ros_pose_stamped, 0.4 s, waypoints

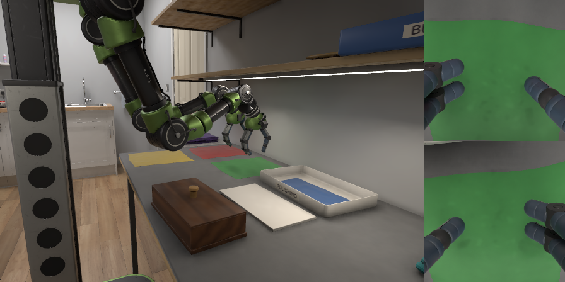R 617 -86 901, 5 -1 -100, -100 6 -5, 55, tips 0 -37 146, 12 35 147, -12 36 147. L 628 89 901, 5 -1 -100, 100 -6 5, 55, tips 0 37 145, 12 -36 146, -12 -35 147. Base. Camera 5 -944 1147, 42 88 -20, 90 -43 1
right_pose: {position: {x: 0.6171, y: -0.0862, z: 0.9012}, orientation: {x: -0.686, y: 0.727, z: -0.020, w: 0.016}}
right_gripper: {position: 0.0550}
right_thumb: {thumb_x: 0.0000, thumb_y: -0.0366, thumb_z: 0.1455}
right_index: {index_x: 0.0115, index_y: 0.0353, index_z: 0.1467}
right_middle: {middle_x: -0.0115, middle_y: 0.0358, middle_z: 0.1468}
left_pose: {position: {x: 0.6281, y: 0.0885, z: 0.9014}, orientation: {x: 0.727, y: 0.686, z: 0.017, w: 0.020}}
left_gripper: {position: 0.0554}
left_thumb: {thumb_x: 0.0000, thumb_y: 0.0369, thumb_z: 0.1453}
left_index: {index_x: 0.0115, index_y: -0.0357, index_z: 0.1465}
left_middle: {middle_x: -0.0115, middle_y: -0.0355, middle_z: 0.1466}
base: {forward: 0.0000, left: 0.0000, turn_left: 0.000}

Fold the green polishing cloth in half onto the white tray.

right_pose: {position: {x: 0.6430, y: -0.0795, z: 0.8322}, orientation: {x: -0.696, y: 0.718, z: 0.003, w: -0.007}}
right_gripper: {position: 0.0601}
right_thumb: {thumb_x: 0.0000, thumb_y: -0.0391, thumb_z: 0.1455}
right_index: {index_x: 0.0115, index_y: 0.0379, index_z: 0.1467}
right_middle: {middle_x: -0.0115, middle_y: 0.0384, middle_z: 0.1468}
left_pose: {position: {x: 0.6482, y: 0.0968, z: 0.8325}, orientation: {x: 0.717, y: 0.697, z: -0.006, w: -0.004}}
left_gripper: {position: 0.0605}
left_thumb: {thumb_x: 0.0000, thumb_y: 0.0395, thumb_z: 0.1453}
left_index: {index_x: 0.0115, index_y: -0.0384, index_z: 0.1465}
left_middle: {middle_x: -0.0115, middle_y: -0.0381, middle_z: 0.1466}
